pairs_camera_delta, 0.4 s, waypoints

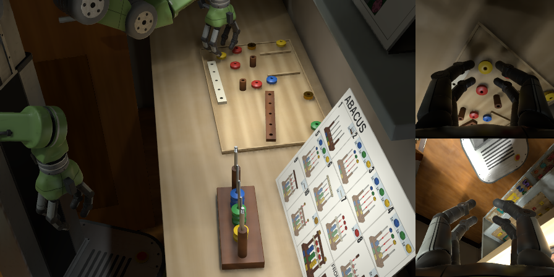R -303 166 1216, 4 75 66, 69 -50 52, 30, tips 18 -23 146, 18 23 147, -18 23 147, -18 -23 147. L 41 -286 1731, 4 75 66, 73 -47 49, 36, tips 18 26 146, 18 -26 147, -18 -25 147, -18 26 146. Base. Camera 982, -4 -75 -66

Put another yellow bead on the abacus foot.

R: position x=+0 y=+0 z=+0 rotation rx=+0.0 ry=-0.5 rz=-0.5 grip=+1 thumb thumb_x=+0 thumb_y=-1 thumb_z=+0 index index_x=+0 index_y=+1 index_z=+0 middle middle_x=+0 middle_y=+1 middle_z=+0 ring ring_x=+0 ring_y=-1 ring_z=+0 | L: position x=+1 y=+10 z=+9 grip=-18 thumb thumb_x=+0 thumb_y=-11 thumb_z=+0 index index_x=+0 index_y=+11 index_z=+0 middle middle_x=+0 middle_y=+12 middle_z=+0 ring ring_x=+0 ring_y=-11 ring_z=+0
